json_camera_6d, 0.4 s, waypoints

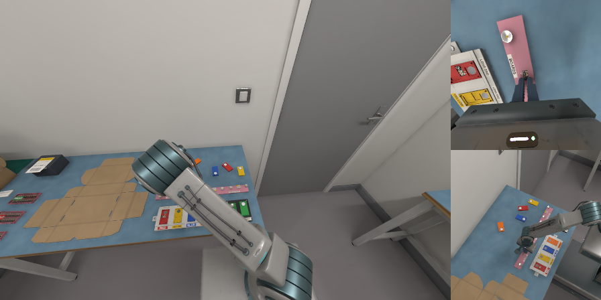R -254 226 803, -1 73 68, 3 -68 73, 6. Base. Camera 734, 0 -73 -68
{"arm": {"position": [-0.254, 0.226, 0.803], "rotation": [-1.000, -0.026, 0.017, 0.030, -0.680, 0.733], "gripper": 0.006}, "base": [0.000, 0.000, 0.000]}

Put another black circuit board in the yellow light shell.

{"arm": {"position": [-0.253, 0.215, 0.789], "rotation": [-0.999, 0.029, -0.040, -0.048, -0.679, 0.733], "gripper": 0.007}, "base": [0.000, 0.000, 0.000]}
